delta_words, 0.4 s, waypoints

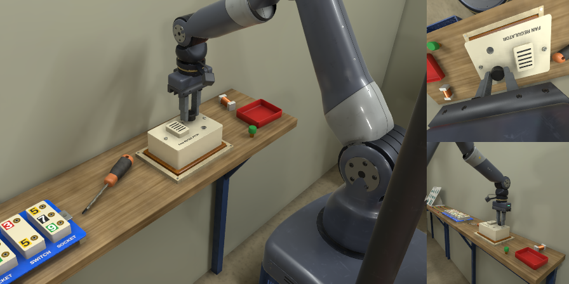R -34 622 1019, -1 100 0, -67 0 -74, 29. Base. Camera 720, 2 57 82, 100 -4 0

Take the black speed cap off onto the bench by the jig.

R right 1 up 16 away 3 close 29 B500500500
